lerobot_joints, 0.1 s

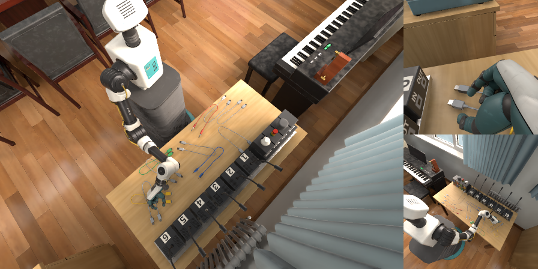R joints 20 20 83 -35 -86 133, 501 -524 89, 59 -38 -71, -54 -84 1, 17, tips 15 24 124, 15 70 125, 6 43 74, -10 40 66, -22 40 59. Torso joints 325. Base. Camera 687 -386 1199, -21 28 -94, 80 59 0
{"j1.pos": 19.6, "j2.pos": 20.0, "j3.pos": 82.9, "j4.pos": -34.6, "j5.pos": -85.6, "j6.pos": 133.1, "grip.pos": 18, "thumb_x.pos": 14.8, "thumb_y.pos": 24.2, "thumb_z.pos": 124.1, "index_x.pos": 15.5, "index_y.pos": 69.7, "index_z.pos": 125.0, "middle_x.pos": 6.3, "middle_y.pos": 43.2, "middle_z.pos": 74.3, "ring_x.pos": -10.0, "ring_y.pos": 40.5, "ring_z.pos": 65.8, "little_x.pos": -21.6, "little_y.pos": 39.5, "little_z.pos": 59.0, "t1.pos": 325.2, "forward.pos": 0.0, "left.pos": 0.0, "turn_left.pos": 0.0}

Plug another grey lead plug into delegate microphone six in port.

{"j1.pos": 16.5, "j2.pos": 23.2, "j3.pos": 81.9, "j4.pos": -31.5, "j5.pos": -82.5, "j6.pos": 136.1, "grip.pos": 18, "thumb_x.pos": 15.5, "thumb_y.pos": 24.1, "thumb_z.pos": 124.3, "index_x.pos": 15.5, "index_y.pos": 69.6, "index_z.pos": 125.1, "middle_x.pos": 6.2, "middle_y.pos": 43.3, "middle_z.pos": 74.5, "ring_x.pos": -10.0, "ring_y.pos": 40.5, "ring_z.pos": 66.0, "little_x.pos": -21.1, "little_y.pos": 39.5, "little_z.pos": 58.3, "t1.pos": 325.2, "forward.pos": 0.0, "left.pos": 0.0, "turn_left.pos": 0.0}
